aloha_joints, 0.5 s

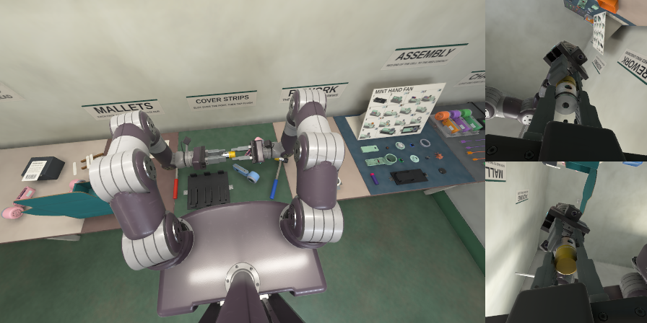R joints 9 60 23 100 -99 -90 154, 382 -18 266, 0 100 0, -92 0 -40, 28. L joints 11 48 45 83 -102 -91 -161, 382 30 266, 0 -100 0, 96 0 -27, 28. Torso joints 848. Base. Camera 8 -8 904, 47 -6 -88, -12 -99 0
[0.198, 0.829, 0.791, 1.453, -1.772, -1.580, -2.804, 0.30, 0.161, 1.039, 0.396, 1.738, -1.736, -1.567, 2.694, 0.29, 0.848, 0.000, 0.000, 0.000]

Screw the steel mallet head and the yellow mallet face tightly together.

[0.198, 0.827, 0.803, 1.436, -1.779, -1.586, -2.898, 0.00, 0.161, 1.046, 0.387, 1.741, -1.735, -1.570, 2.790, 0.00, 0.848, 0.000, 0.000, 0.000]
